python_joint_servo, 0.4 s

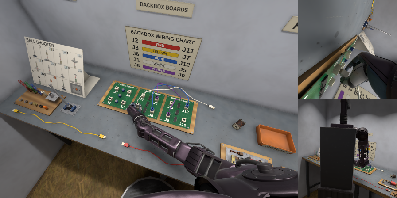R joints 18 11 -50 73 -54 -31 2, 557 -31 872, 83 -44 -34, 45 89 -8, 11, tips 13 23 104, 12 57 105, 6 36 56, -8 35 49, -18 34 44. Torso joints 813. Base. Camera 122 -16 1525, 58 -11 -81, -19 -98 0
arm.servo_j([0.309, 0.194, -0.865, 1.273, -0.939, -0.534, 0.041])
arm.gripper.move(0.011)
arm.move_thumb(0.013, 0.023, 0.104)
arm.move_index(0.012, 0.057, 0.105)
arm.move_middle(0.006, 0.036, 0.056)
arm.move_ring(-0.008, 0.035, 0.049)
arm.move_little(-0.018, 0.034, 0.044)
torso.move(0.813)
base.move(0.000, 0.000, 0.000)

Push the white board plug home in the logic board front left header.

arm.servo_j([0.296, 0.206, -0.846, 1.353, -0.910, -0.580, 0.020])
arm.gripper.move(0.012)
arm.move_thumb(0.013, 0.022, 0.104)
arm.move_middle(0.005, 0.037, 0.062)
arm.move_ring(-0.008, 0.035, 0.053)
arm.move_little(-0.017, 0.033, 0.048)
